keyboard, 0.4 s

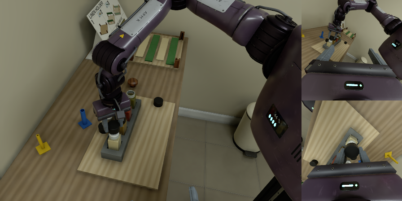R -88 642 524, 0 100 0, -87 0 -49, 43. L 49 435 179, 2 16 99, 90 -44 5, 110. Camera 805, 5 70 71, 100 -7 0

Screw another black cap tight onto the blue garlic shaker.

R> d1 f20 w1 q7 x5
